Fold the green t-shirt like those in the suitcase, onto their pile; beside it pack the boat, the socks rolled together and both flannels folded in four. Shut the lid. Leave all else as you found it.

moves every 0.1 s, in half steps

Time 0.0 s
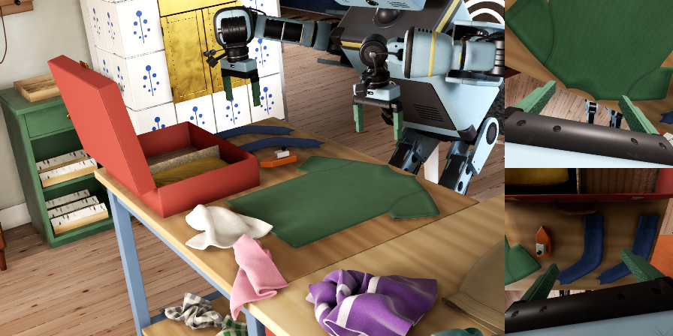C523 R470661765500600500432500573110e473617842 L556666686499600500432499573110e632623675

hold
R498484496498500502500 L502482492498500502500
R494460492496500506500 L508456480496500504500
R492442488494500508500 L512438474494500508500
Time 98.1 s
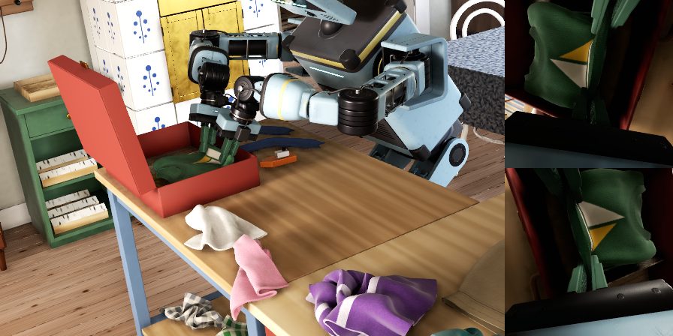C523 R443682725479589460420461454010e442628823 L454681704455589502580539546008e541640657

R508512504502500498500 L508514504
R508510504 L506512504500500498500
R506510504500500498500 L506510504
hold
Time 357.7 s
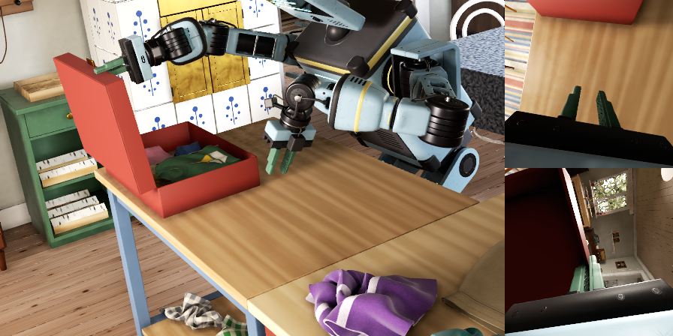C523 R387608682414513451489401494004e452613783 L488669650462591517584526548028e582639620

R522496512496498508500
R524496514496498508500
R528496516496498508500
R528498516496500510500
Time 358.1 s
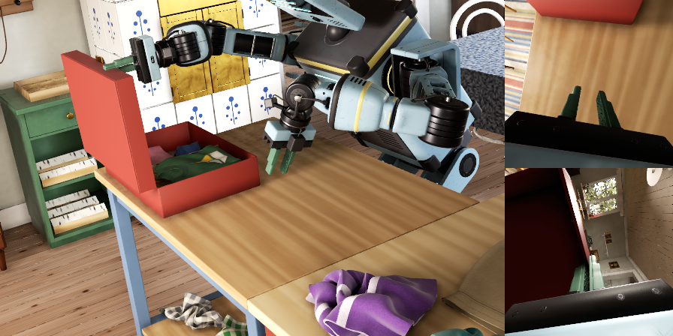C523 R393607685413504450496400498004e450614788 L488669650462591517584526548028e582639620

R528498516494500510500e494498524
R530498516494500510500
R530500518496500510500
R530500518496500510500
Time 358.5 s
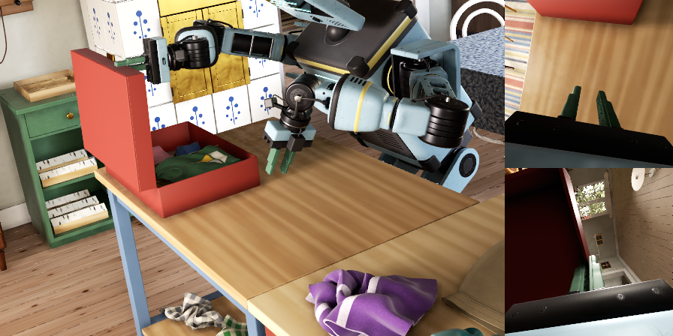C523 R399606689413494451505400503004e448615793 L488669650462591517584526548028e582639620

R530502518494498510500
R532502518494498512500
R532502518496500510500
R530504516496500510500
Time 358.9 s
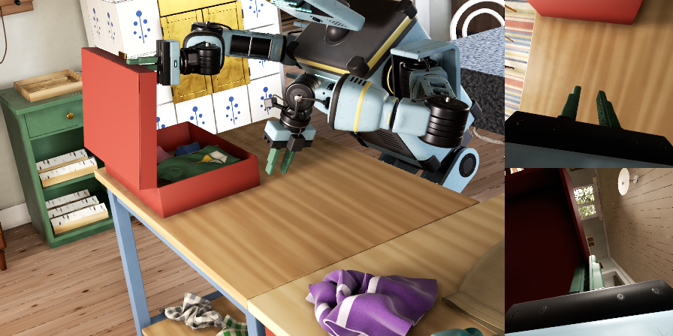C523 R406606693414484451514401508004e446617796 L488669650462591517584526548028e582639620

R528504516494500510500
R528506516494500510500e496504514
R528506516496500510500e498500510
R526506514496500510500
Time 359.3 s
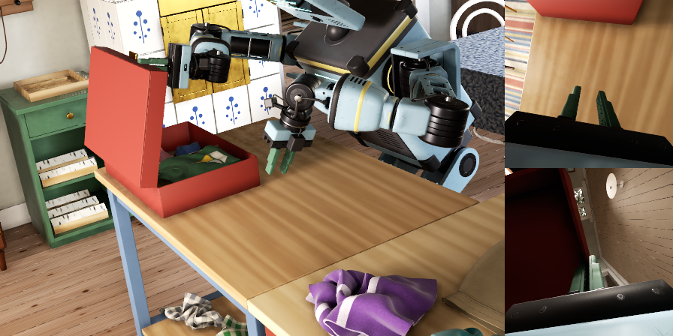C523 R412607696416473452523404514004e446618799 L488669650462591517584526548028e582639620

R524506512496500508500
R524506512496500508500
R522506512498500508500
R520506510498500506500
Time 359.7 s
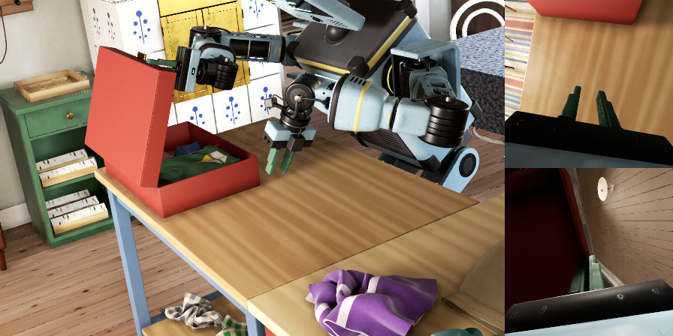C523 R416609699418467453529406517004e445621800 L488669650462591517584526548028e582639620

R516506508498500506500
R516506508498500506500
R512504504
hold
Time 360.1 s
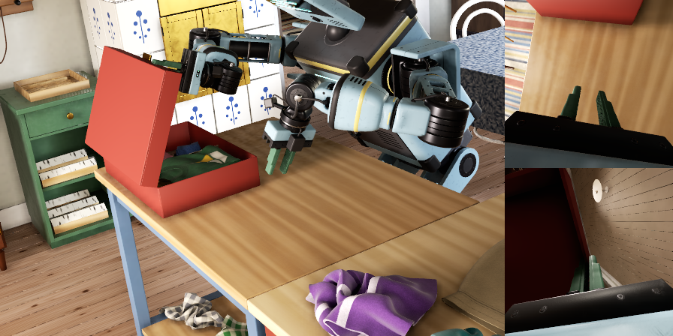C523 R419610700420462454533408519004e444622800 L488669650462591517584526548028e582639620

hold
R502500500502500500510
R502498500502500500505
R500496500502500498507
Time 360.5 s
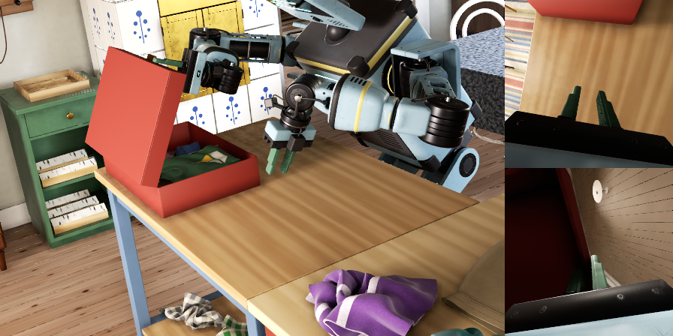C523 R420609700420462454533408519011e444622800 L488669650462591517584526548028e582639620

R500494502
R502494502500500500511
R500496500502500498500
R500496500504500494505e502488504
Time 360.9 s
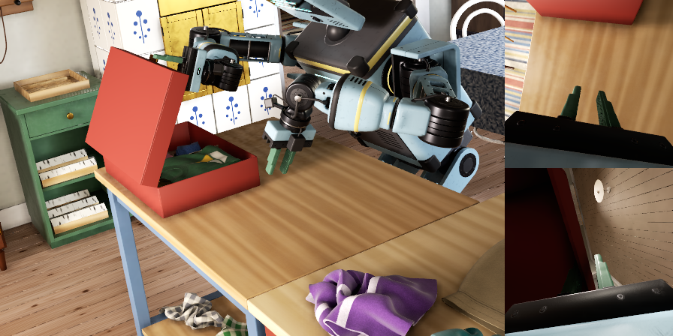C523 R420608700419464453531407518026e445621801 L488669650462591517584526548028e582639620

R500496500506500490500e504482504
R500496500506500488505
R500496500508500486500
R500496500508500486507
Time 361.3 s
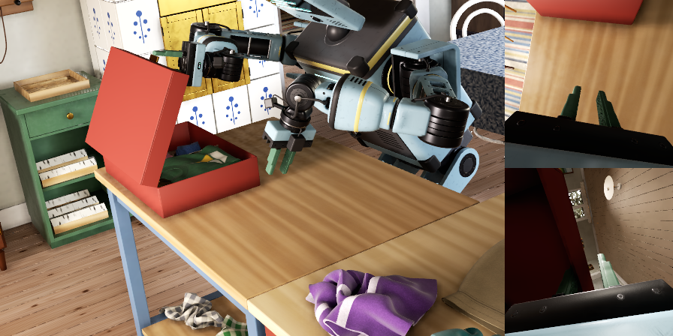C523 R420607701416474452523403513038e445618801 L488669650462591517584526548028e582639620

R500496500510500484500
R502498500512500480506
R504498502512500480500
R506500502512500480503
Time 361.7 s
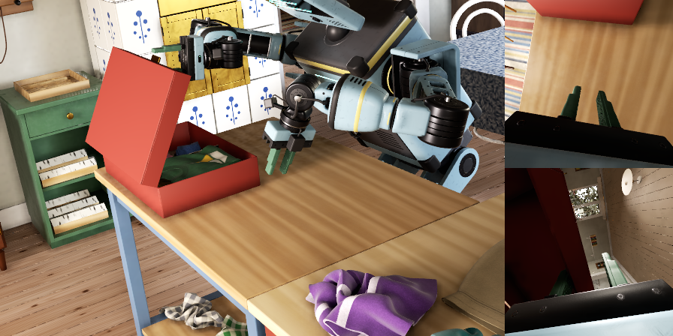C523 R420608701414491450508400504050e446615802 L488669650462591517584526548028e582639620

R508496504510500480500e506478506
R510498506508500482500e506480504
R514500508508500486500
R516502510508500490504
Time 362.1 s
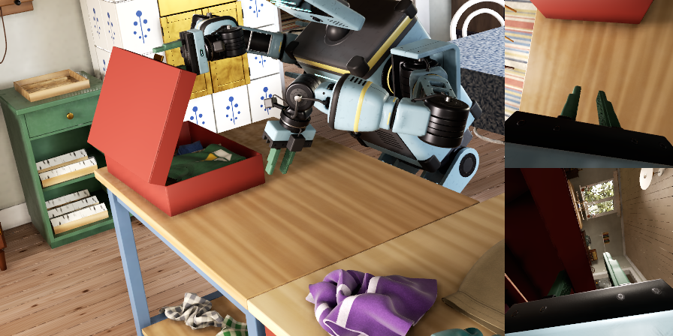C523 R422609702414504450496400498055e447612803 L488669650462591517584526548028e582639620

R516504510506500492500
R514506508504500492500
R512504508
R512502508502500496500
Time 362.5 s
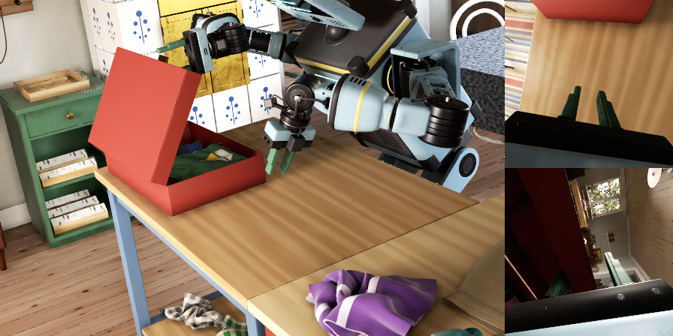C523 R424610703414509450492400495055e447611804 L488669650462591517584526548028e582639620

hold
R504498502
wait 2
R504502502502500496500
R508504504504500494500
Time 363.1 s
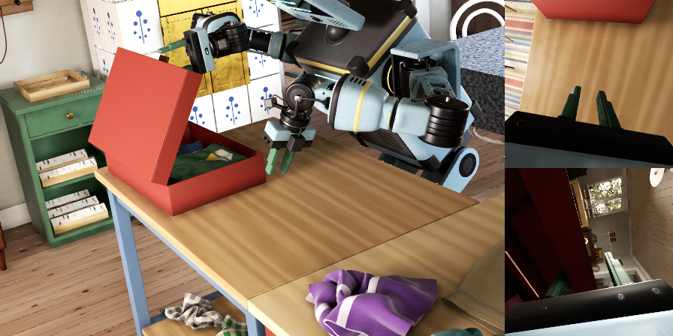C523 R425611704414511450490401494054e447611804 L488669650462591517584526548028e582639620

R510506506506500492500
R510508506506500490503
R510508506506500490500
R512510506506500490500
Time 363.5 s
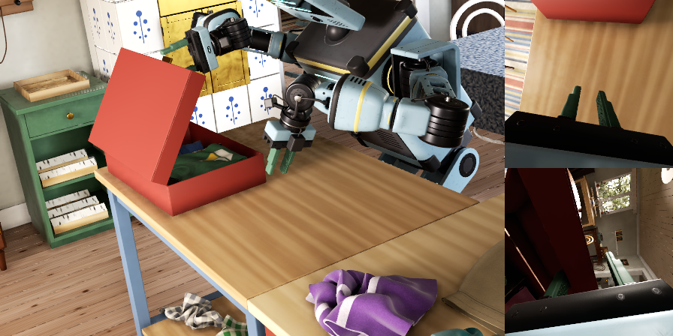C523 R427612705415519451484402490058e447611804 L488669650462591517584526548028e582639620

R512512506506500490500
R514514508506500488500
R514516508506500488500
R516516508506500490500
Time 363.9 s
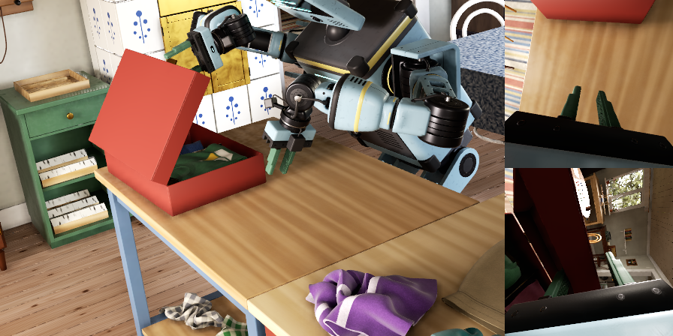C523 R430615706417527452476404486058e447610804 L488669650462591517584526548028e582639620

R516516510506500490503e504490502
R516518510506500490504e504492500
R518520512506500490500
R520524512506500490500
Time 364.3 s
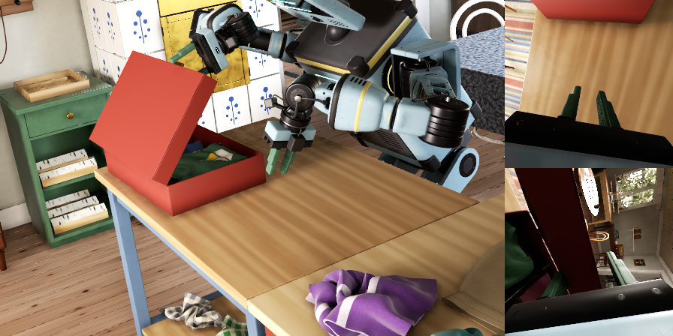C523 R433619708419535453470406482062e448610805 L488669650462591517584526548028e582639620

R522526512504500490500
R522526512504500490504
R522528512506500492500
R522530514506502492500
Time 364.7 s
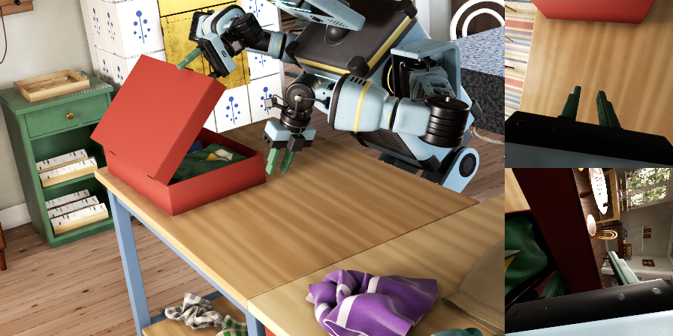C523 R438625711422542455464409479066e447611805 L488669650462591517584526548028e582639620

R522532512504500492500
R522532512504500494504
R520532512502500494500
R518530510502500496500
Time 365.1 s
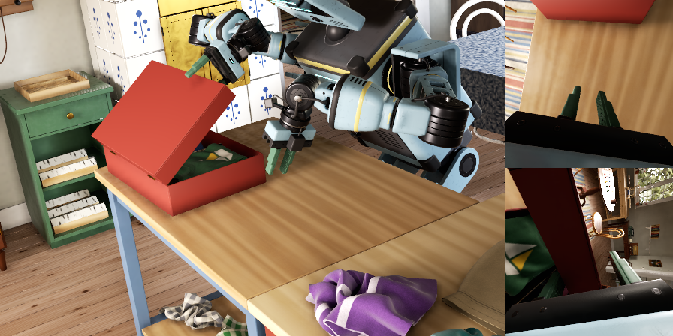C523 R443632714424547456459412476070e446613805 L488669650462591517584526548028e582639620

R516530510502500496500
R516532508502500496504e500502498
R516530508502500496500e500502498
R516528508502500498500
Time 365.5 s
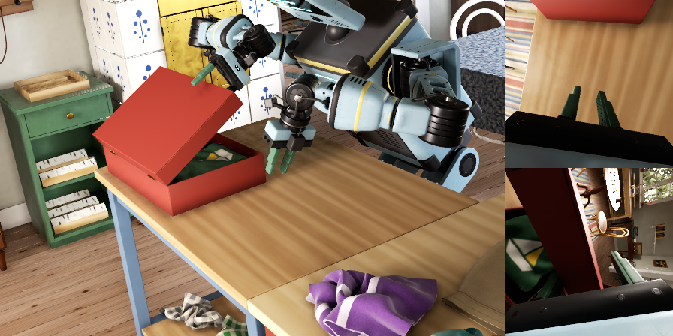C523 R446639716425550456457413475075e446614805 L488669650462591517584526548028e582639620

R514528508502500498500
R512528506502500498503
R510528506
R508526506502500498500
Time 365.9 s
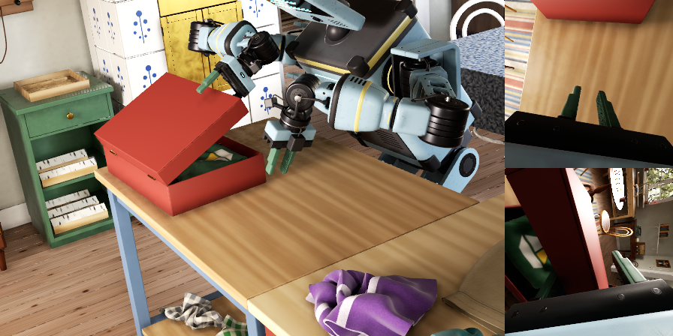C523 R449644717426551457456414474078e445617804 L488669650462591517584526548028e582639620

R508522504
R508522504500500496500
R508522504
R506520504502500498503
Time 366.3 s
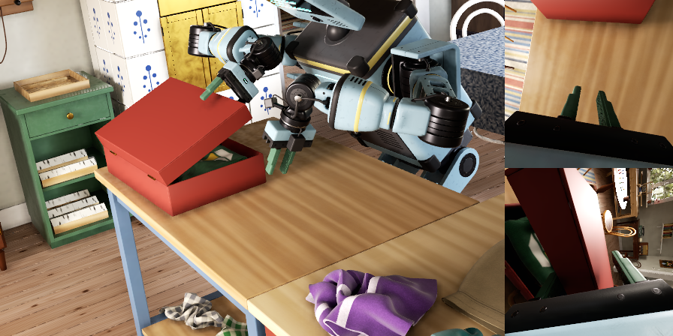C523 R451650718427553457454415474078e445620804 L488669650462591517584526548028e582639620

R504520504
R504518502
R504516502
R504514502500500498500
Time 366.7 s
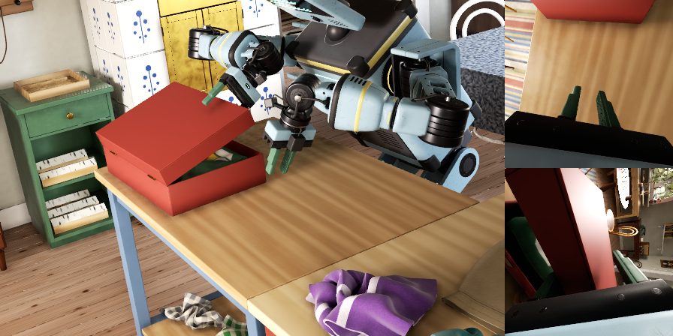C523 R452654719427553458454416473081e444622803 L488669650462591517584526548028e582639620

R502514502
R502510502
R502506500
R500502500
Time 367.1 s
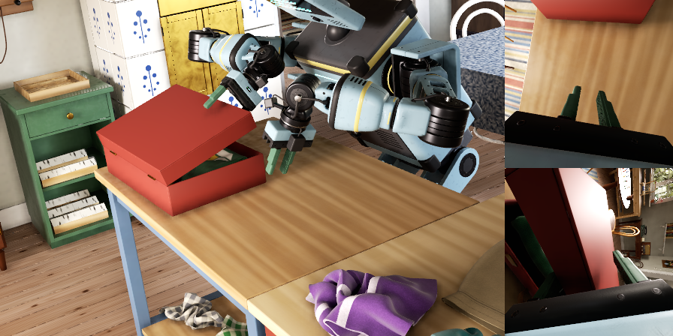C523 R453656719427554458453416473081e444623803 L488669650462591517584526548028e582639620

hold
hold
R502502502
R504506504
R506508504
